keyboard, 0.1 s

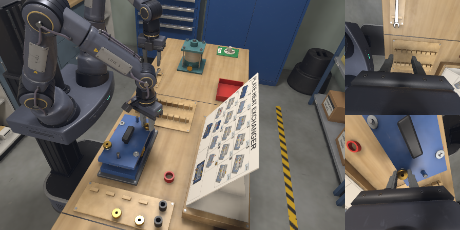R -69 652 651, 0 100 0, -80 0 60, 27. L -69 553 954, 0 100 0, 97 0 -24, 50. Base. Camera 756, 3 67 74, 100 -4 0

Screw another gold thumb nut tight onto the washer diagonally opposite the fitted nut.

R> z15
